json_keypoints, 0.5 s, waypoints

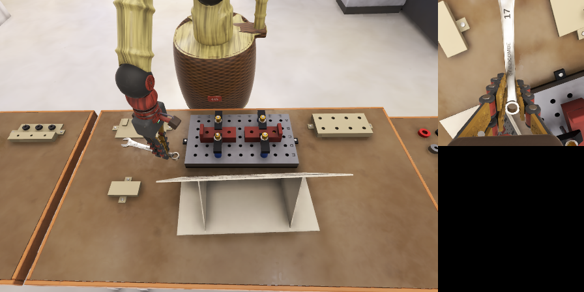R 532 -152 100, 0 0 -100, -94 33 0, 15. Base. Camera 958 61 709, -59 -4 -81, -2 100 -4
{"arm": {"points": [531.7, -151.5, 220.1, 548.9, -157.5, 100.2, 515.5, -145.8, 100.0]}, "base": [0.0, 0.0, 0.000]}

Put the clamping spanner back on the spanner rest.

{"arm": {"points": [611.4, -224.8, 186.3, 621.3, -225.9, 66.3, 601.0, -224.6, 66.3]}}
